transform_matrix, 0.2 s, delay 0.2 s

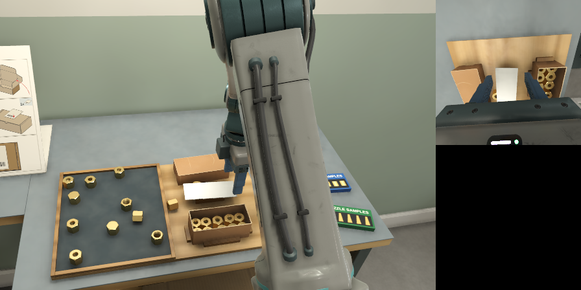R 548 -75 879, 1 0 -100, -100 -1 -1, 60. Base. Camera -36 171 1509, 72 -25 -65, -25 -96 9
matrix: 0.007 -1.000 0.005 0.548 -1.000 -0.007 -0.001 -0.075 0.001 -0.005 -1.000 0.879; gripper: 0.060
base: 0.000 0.000 0.000

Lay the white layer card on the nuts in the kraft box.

matrix: -0.091 -0.996 0.006 0.553 -0.996 0.091 -0.001 -0.079 0.001 -0.006 -1.000 0.869
